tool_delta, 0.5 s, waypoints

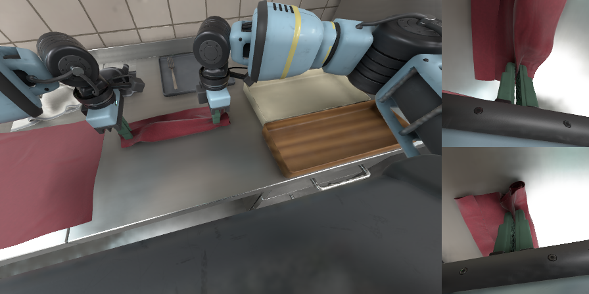R -16 361 336, -1 100 -1, 26 0 -96, 4. L -264 362 279, 0 100 0, 25 0 -97, 5. Base. Head -14 57. Camera 387, 0 84 54, 100 0 0

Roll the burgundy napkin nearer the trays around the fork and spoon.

R502507470510500500496 L499507470509500500499 B500500500
